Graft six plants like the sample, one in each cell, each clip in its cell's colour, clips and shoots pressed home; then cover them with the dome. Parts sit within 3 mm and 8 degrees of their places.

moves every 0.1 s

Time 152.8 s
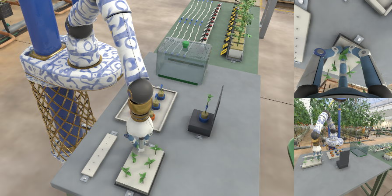C540 R500669385500600500594500465004t500489645i508505644m493505644e470552437

R500501500i499499500m501499500
Ri500499500
Ri499499500
hold
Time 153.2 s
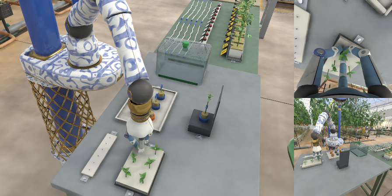C540 R500669385500600500594500465003t500489645i508504644m493504644e470552437

hold
hold
Rt500501500
hold
hold
Ri498499499m502499499
hold
hold
Rm502499500
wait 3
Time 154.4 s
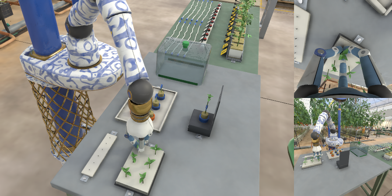C540 R500669385500600500594500465002t500490645i508504644m493504645e470552437

hold
Rm502499499
Rt500501500
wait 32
R500499501
R500494501e502497505
R500487501
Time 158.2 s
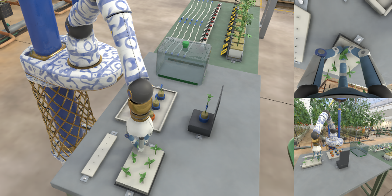C540 R500668385500600500594500465002t500490645i508504644m493505645e470552438

R500480508
R500478518i499500500m501499499
R502480532t500499501m501499500
R503484544
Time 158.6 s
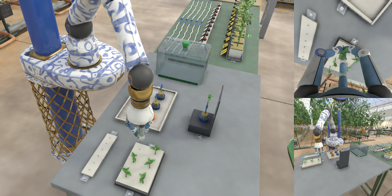C540 R500659394500600500594500465002t500490645i508504644m493504645e469544446

R503486550
R503487552t500502499i498499499m502499499
R503488553i497498499m503499498
R503488553
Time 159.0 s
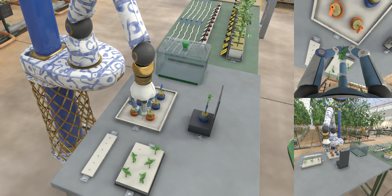C540 R502654416500600499594499465001t500490645i507504644m494503645e465534461

R503488552
R504488552i498499499m502499499
R504488552
R503488552
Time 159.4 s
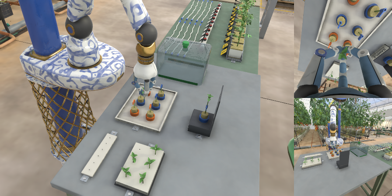C540 R503649440500600499594500465000t500490645i507504645m494503644e460527474

R503488552
R504488551
R503491546
R502495539
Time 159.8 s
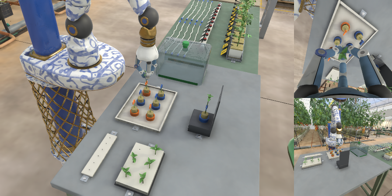C540 R505644462500600499594500465000t500490645i507504645m494503644e452523484

R502501526
R501506514
R501506505
R500504501m501499500
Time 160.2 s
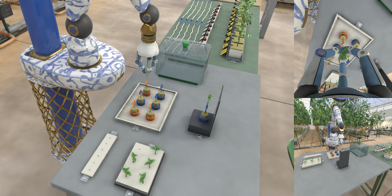C540 R505645469500600500594500465000t500490645i507504645m494503644e453523485

R500502500
hold
Rm502499499
Ri497498499
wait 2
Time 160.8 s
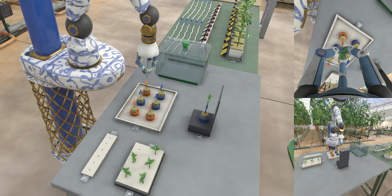C540 R505646469500600500594500465000t500490645i506504645m494503645e453523485

R500503499501500500500
R500506499503500501500
R500507499
R500505499
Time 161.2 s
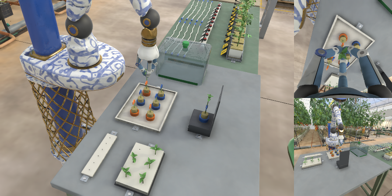C540 R505648469499600503594502465000t500490645i506503645m494503645e456524484

R500503500
R500503499
R500503499
R500502499
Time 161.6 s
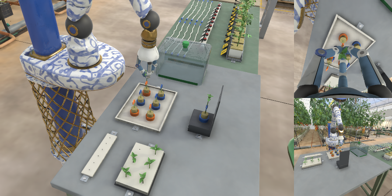C540 R505650469499600503594502465000t500490645i506503645m494503645e457525483

R500501499
R500501499
R500501500
R500501500
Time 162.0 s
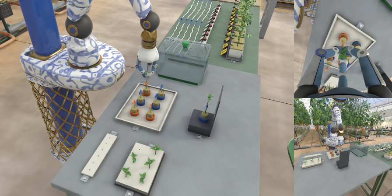C540 R505650469499600503594502465000t500490645i506503645m494503645e458525483

R500501500
hold
hold
R500502500
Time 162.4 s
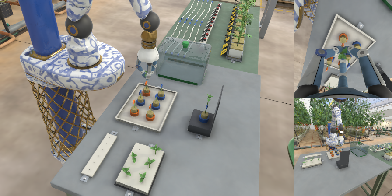C540 R505651469499600503594502465000t500490645i506503645m494503645e458525483

R500503501i497498498
R500503501
R499504500
Ri498499499
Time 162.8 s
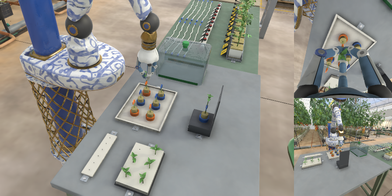C540 R505652469499600503594502465000t500490645i505503644m494503645e459525483

Rm502498499
R500499500
R500497500
R500496500
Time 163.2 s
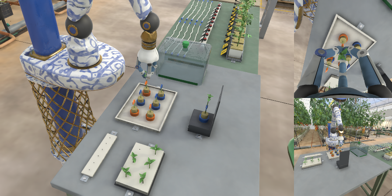C540 R505651469499600503594502465000t500490645i505503644m493503645e458525483

R500496500
R500497500
hold
hold
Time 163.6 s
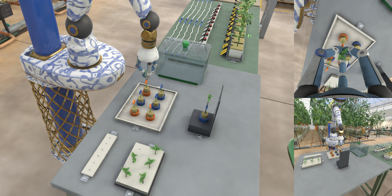C540 R505650469499600503594502465000t500490645i505503644m493503645e457525483

hold
hold
R500502500
R500503500i499498499
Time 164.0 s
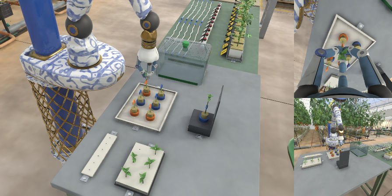C540 R505651469499600503594502465000t500490645i505503644m493503645e458525483

R500503500
R500502500m502499499
R500501500t500501500i499500500m501500500
Rt500499500i500501500m499500500
R500499500i501501500m498501500
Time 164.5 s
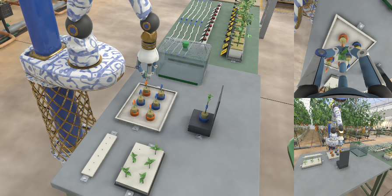C540 R505651469499600503594502465001t500489646i506504645m493503645e459525483

R500497500t500498500i502501500m498501500
R500496500t500497500i503502500m497501500
R500495500t500494500i507504500m493504500
R500495500t500488501i512507502m488507501
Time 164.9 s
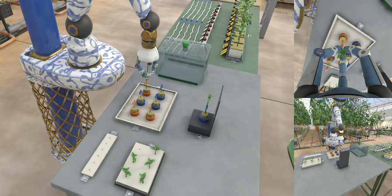C540 R505650469499600503594502465006t500487646i508505645m491504645e457525483

R500496500t500488501i513507502m488508501
R500496500t500492501
R500496500
R500496500
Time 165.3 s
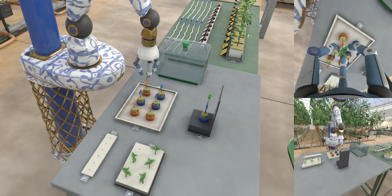C540 R505648469499600503594502465033t500475647i521512646m479512646e456524484

R500495500i501501500
R500489500
R500483498500499500500
R499479490500495500500
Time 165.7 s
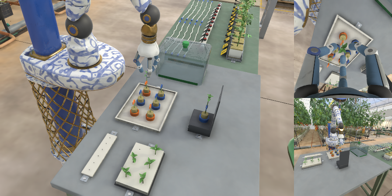C540 R505643469499600503594502466035t500474647i522513647m478512646e452523485

R498479480500490500500
R496490465500484500500
R495502452500479500500
R496508447500477499500
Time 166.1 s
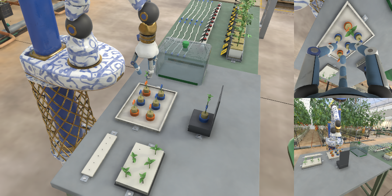C540 R504639454499600503599501488035t500474647i522513647m478512646e451523482

R495510447500477499500
R494511447499477500500
R494511447499477500500
R494510447499477499500
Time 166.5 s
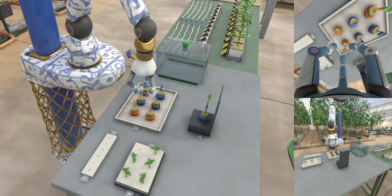C540 R501643431499600503597500524035t500474647i522513647m478512646e458527470

R494510446499477499500
R495510447499477499500
R495511447499477499500
R495511447498477499500
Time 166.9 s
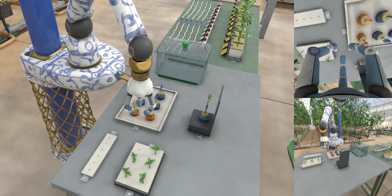C540 R498647407499600502583499556035t500474647i522513647m478512646e461534456

R495510447498477499500
R495510447499477499500
R495511449499478499500
R496511454499480500500
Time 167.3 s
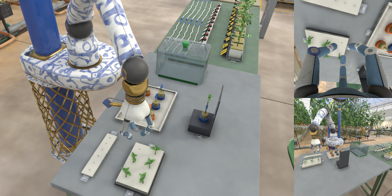C540 R496652384500600501559499581035t500474647i522513647m478512646e460544440

R497511462499483500500
R499510474499487499500
R499510485499492499500
R500506494
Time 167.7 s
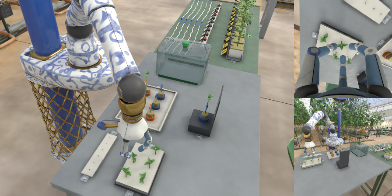C540 R494656371500600501542499591035t500474647i522513647m478512646e460552431

R501501499499499500500
hold
R500500500
R500501500
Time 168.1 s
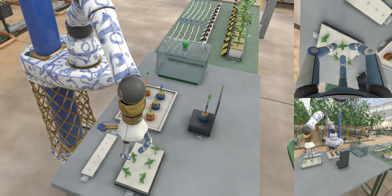C540 R494657371500600500541500591035t500474647i522513647m478512646e460552431

R501505500500501500500
R502510500500502500500
R501512499
R500512500
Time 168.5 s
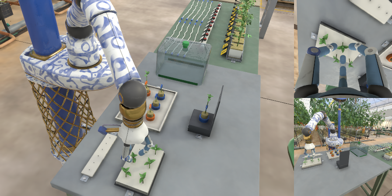C540 R495660371500600500543500591035t500474647i522513647m478512646e461554430

R500511500
R500510500t500503500i498499500m502499500
R500507500t500509500i493496500m507496500
R499505500t500512500i490494500m510495500
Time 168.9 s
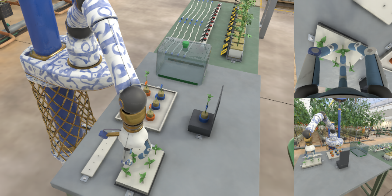C540 R495665371500600500543500590030t500477647i520512647m480511646e461557429

R500504500t500511500i490494500m510494500
R500503500t500503499i497498499m503498499
R500503500t500504498i495497497m504498498
R500503500t500502498i497499498m502499498
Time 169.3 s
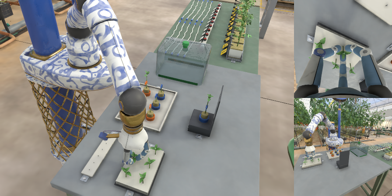C540 R495666371500600500543500590013t500486646i513507646m487507646e462557428

R500503500t500504499i496498499m504498499
R500503500
R500503501
R500503500
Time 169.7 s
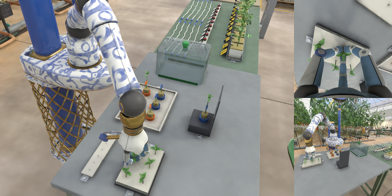C540 R495668371500600500543500590005t500490645i509505645m491506645e462558428

R500503500t500501500e504501501
R500503500t500499502i501501502m499501502
Rt500499500i500500501m500500501
Rt500502499i496498499m503498499
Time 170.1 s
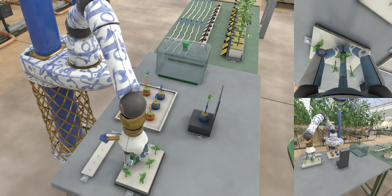C540 R495669371500600500543500590006t500489646i510506646m490506646e463559428

Rt500502500i498498500m503498500
Rt500503501i497498501m503498501
Ri498499501
Rt500499500i496498500m499500500
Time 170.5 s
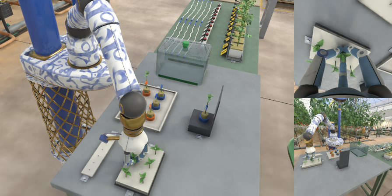C540 R495669371500600500543500590001t500492647i507504647m493504647e463559428

Rt500502499i497498498m503498498
Rt500504497i495497496m506496496
R500499500t500504498i497499497m505498497
R500493500t500503499m504498498
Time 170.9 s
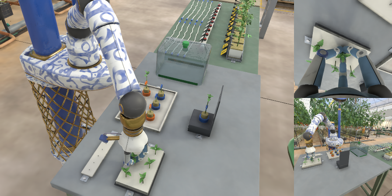C540 R495669371500600500543500590000t500492646i506503646m493504646e463559428

R500487501
R502481508500502500500t500502499
R505479517500505500500i497498499
R509481531500507500500
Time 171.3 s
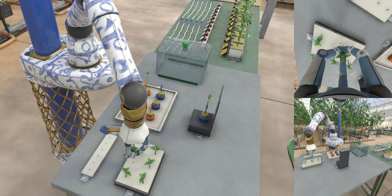C540 R496663373500600500545500589000t500492646i506504646m493504646e462553432

R512485543500508500500
R514488549500509500500t500503499i496498498m504497498
R514489551501510500500i496497497
R514489551501510500500m505497497
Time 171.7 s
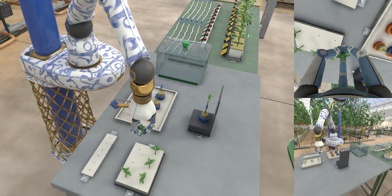C540 R502656395500600499557500582000t500492646i506503646m493504646e464542445

R515489550501509500500
R515489550501509500500t500504498i496498498
R514490551501509501500
R514490551500509501500
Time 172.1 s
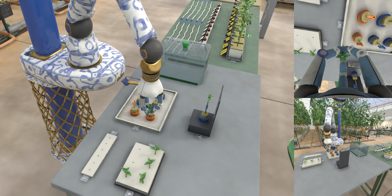C540 R509651418500600499569500573000t500492646i507503646m494504646e465534459

R515490550500510500500
R515489550501510500500
R514489550501509500500
R514490550501509500500
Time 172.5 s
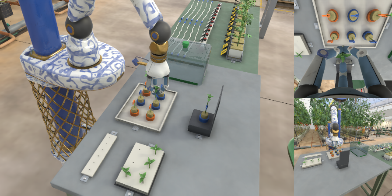C540 R515647440500600499578500562000t500492646i507503646m494504646e464529471

R514490549501509500500
R513492544501508500500
R511496537501507500500
R507502524500505500500
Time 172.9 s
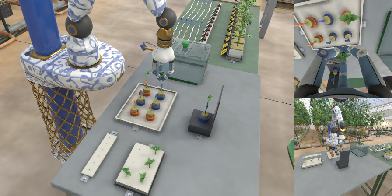C540 R521644460500600500586500552000t500492646i507503646m494504646e464527479

R503507512
R501506505501501500500
R501504501
R500502500
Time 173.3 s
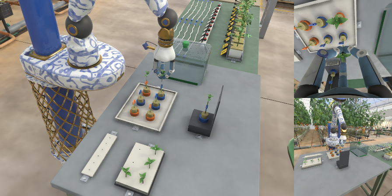C540 R522646463500600500587500549000t500492646i507503646m494504646e466528480

R500502500
hold
hold
hold
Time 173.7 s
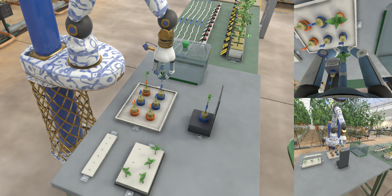C540 R522647463500600500587500549000t500492646i507503646m494504646e466528480

R499502499499500499500
R499504499499500498500m504496498
R499505500499500498500
R500505500
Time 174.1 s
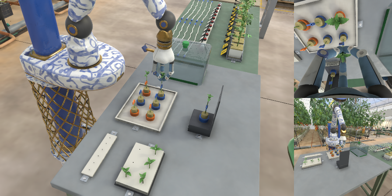C540 R522648463502600499587499549000t500492646i506503646m493504646e466528480

R500504500
R501503500
hold
R501501499
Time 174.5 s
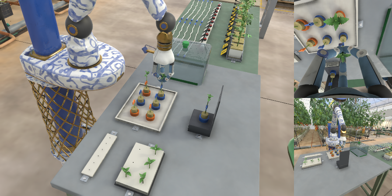C540 R522650463502600499587499549000t500492646i506503646m493504646e467529480

R500502499
R500502500
R500501500
R500501500
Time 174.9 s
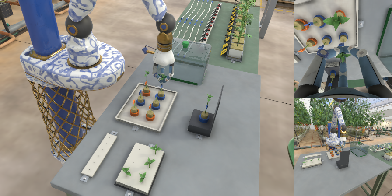C540 R522650462502600498587499549000t500492646i506503646m493504646e467529479

hold
hold
hold
R500502500
R499503500
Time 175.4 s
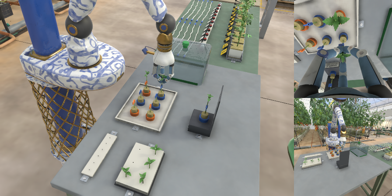C540 R522651462502600499587499549000t500492646i506503646m493504646e468529479

R499503500
R500503500i497498498m505497497
hold
hold
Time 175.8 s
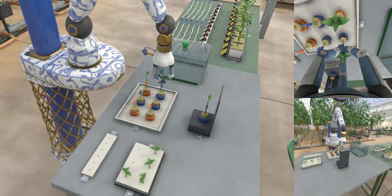C540 R522652463502600499587499549000t500492646i507503646m494504646e468530479

R500500500
R500498500
R500496500
R500495500
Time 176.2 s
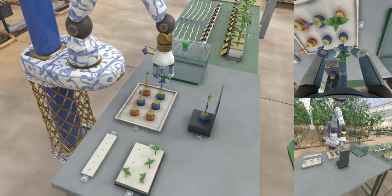C540 R522651463502600499587499549000t500492646i507503646m494504646e468529479

hold
hold
hold
R500501500
R500503500
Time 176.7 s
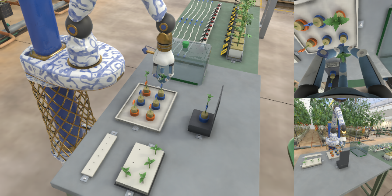C540 R522651463502600499587499549000t500492646i507503646m494504646e467529479

R500503500
R500502500t500503499i497498499m503498498
R500501500t500501499i499499499m501499499
Rt500499500i501500500m499500500
Ri501501500m499501500
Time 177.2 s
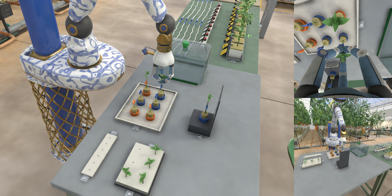C540 R522652463502600499587499549002t500491646i508504646m493504646e468529479

Rt500498500i502501500m498501500
Rt500497500i502502500m498501500
Rt500497500i503502500m498501500
Rm497502500
Rt500497500i503502500m497502500
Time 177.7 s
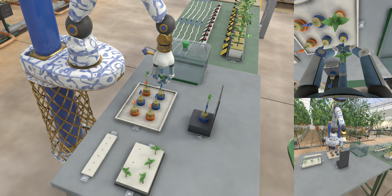C540 R522652463502600499587499549007t500488646i510506646m491506646e468529479

R500498500500497500500t500492500i507504500m492504500
R500497500500495500500t500487500i511507500m488506500
R500496500500495500500m490506500
R500496500500494500500
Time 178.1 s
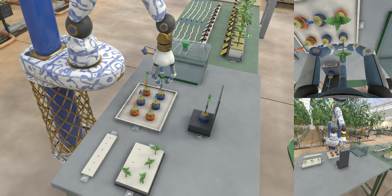C540 R522651463502600499584499554029t500477646i519511646m481511646e467529479

R499496499500494500500
R499496499500495500500
R500496500500495500500
R501496501500494500500
